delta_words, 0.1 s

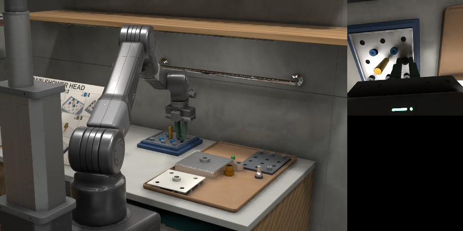R 36 627 1931, 6 99 10, 85 0 -53, 16. Base. Camera 677, 0 27 96, 100 -1 0

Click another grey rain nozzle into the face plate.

R down 5 tipaway 0 close 16 B500500500
